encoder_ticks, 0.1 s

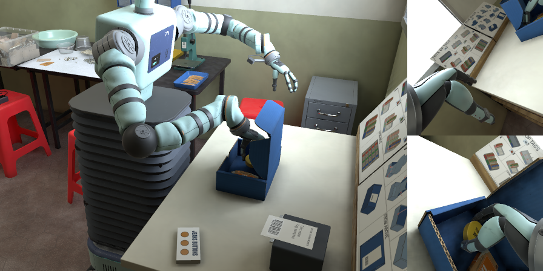R joints 42 49 -46 115 57 -82 69, 492 -149 816, -1 0 -100, 95 32 -1, 46, tips 12 9 105, 18 66 105, 3 70 106. L joints 38 76 -37 119 67 -46 40, 512 240 912, 21 -13 -97, -84 48 -25, 77, tips 12 6 104, 17 -81 107, 3 -85 105. Torso joints 220. Base. Camera 685 -1211 1462, -29 84 -47, 94 33 2
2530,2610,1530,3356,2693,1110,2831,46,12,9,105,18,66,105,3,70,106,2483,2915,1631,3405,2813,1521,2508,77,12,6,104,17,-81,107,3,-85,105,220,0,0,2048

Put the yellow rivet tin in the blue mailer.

2511,2600,1523,3338,2657,1142,2815,31,12,19,104,18,63,105,3,62,105,2484,2915,1631,3404,2814,1522,2506,77,12,6,104,18,-85,105,3,-86,105,221,0,0,2048
